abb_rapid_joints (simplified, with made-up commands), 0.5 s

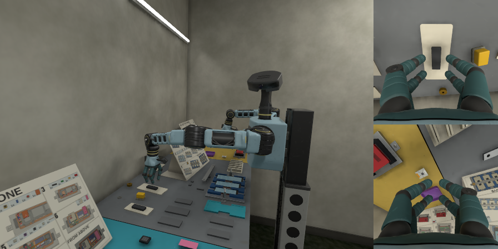R joints 66 120 -64 127 96 -79 -54, 312 -481 162, 16 -8 -98, 43 90 0, 12, tips 19 -14 131, 19 14 131, -19 14 131, -19 -14 131. L joints 94 21 -110 54 104 -78 -66, 607 179 62, 0 0 -100, 12 99 0, 37, tips 19 26 131, 19 -27 131, -19 -27 131, -19 28 131. Torso joints 642. Base. Camera 110 1119 521, 31 -94 -15, -95 -32 2
T_ROB_R: MoveAbsJ [66.4,119.6,-63.6,126.9,96.5,-79.3,-53.8], v10, fine, tool0;
T_ROB_R: g_MoveTo 11.6;
T_ROB_R: Set_thumb [18.6,-13.9,131.3];
T_ROB_R: Set_index [18.6,13.9,131.4];
T_ROB_R: Set_middle [-18.6,14.0,130.9];
T_ROB_R: Set_ring [-18.6,-14.0,131.5];
T_ROB_L: MoveAbsJ [94.3,21.0,-109.7,53.9,104.3,-77.7,-66.2], v10, fine, tool0;
T_ROB_L: g_MoveTo 37.0;
T_ROB_L: Set_thumb [18.9,26.5,130.8];
T_ROB_L: Set_index [18.6,-26.7,131.0];
T_ROB_L: Set_middle [-18.6,-26.7,130.8];
T_ROB_L: Set_ring [-18.6,27.5,131.1];
Set_torso [641.8];
Set_base [0.0,0.0,0.0];

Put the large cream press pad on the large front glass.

T_ROB_R: MoveAbsJ [66.4,119.6,-63.6,127.0,96.5,-79.3,-53.8], v10, fine, tool0;
T_ROB_R: g_MoveTo 11.4;
T_ROB_R: Set_index [18.6,13.5,130.9];
T_ROB_R: Set_middle [-18.6,13.6,130.9];
T_ROB_R: Set_ring [-18.6,-13.6,131.0];
T_ROB_L: MoveAbsJ [88.9,18.8,-109.5,49.2,102.5,-74.3,-67.6], v100, fine, tool0;
T_ROB_L: g_MoveTo 37.5;
T_ROB_L: Set_thumb [18.9,26.6,130.7];
T_ROB_L: Set_index [18.6,-27.7,131.0];
T_ROB_L: Set_middle [-18.6,-26.0,130.9];
T_ROB_L: Set_ring [-18.6,27.2,131.9];
Set_base [0.0,-0.1,0.0];
